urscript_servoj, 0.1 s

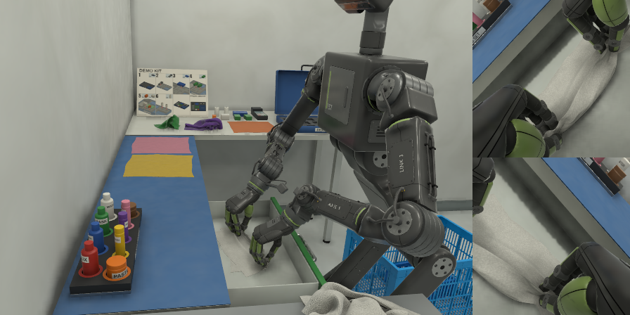R joints 21 27 -70 109 -3 -68 58, 361 -24 717, 3 1 -100, 95 31 3, 0, tips 14 36 125, 22 49 125, 4 49 126, -13 47 122, -28 49 109. L joints 18 47 -73 122 -6 -66 70, 313 130 718, 1 0 -100, -98 21 -1, 0, tips 15 -40 123, 21 -56 125, 4 -55 125, -12 -52 122, -28 -53 109. Torso joints 432. Base. Camera 577 1028 1321, -17 -93 -32, -98 17 5
servoj([0.3620, 0.4665, -1.2133, 1.9087, -0.0610, -1.1874, 1.0081]) # right
rq_move(255) # right
set_thumb([0.014, 0.036, 0.125]) # right
set_index([0.022, 0.049, 0.125]) # right
set_middle([0.004, 0.049, 0.126]) # right
set_ring([-0.013, 0.047, 0.122]) # right
set_little([-0.028, 0.049, 0.109]) # right
servoj([0.3055, 0.8148, -1.2777, 2.1318, -0.1032, -1.1502, 1.2301]) # left
rq_move(254) # left
set_thumb([0.015, -0.040, 0.123]) # left
set_index([0.021, -0.056, 0.125]) # left
set_middle([0.004, -0.055, 0.125]) # left
set_ring([-0.012, -0.052, 0.122]) # left
set_little([-0.028, -0.053, 0.109]) # left
set_torso([0.432])
set_base([0.000, 0.000, 0.0000])

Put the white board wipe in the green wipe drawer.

servoj([0.3627, 0.4647, -1.2130, 1.9009, -0.0613, -1.1837, 1.0077]) # right
set_thumb([0.016, 0.053, 0.119]) # right
set_index([0.020, 0.040, 0.122]) # right
set_middle([0.005, 0.044, 0.123]) # right
rq_move(255) # left
set_thumb([0.016, -0.046, 0.121]) # left
set_index([0.021, -0.053, 0.123]) # left
set_middle([0.004, -0.053, 0.124]) # left
set_ring([-0.012, -0.051, 0.122]) # left
set_little([-0.027, -0.053, 0.109]) # left
set_base([0.000, 0.000, 0.0002])
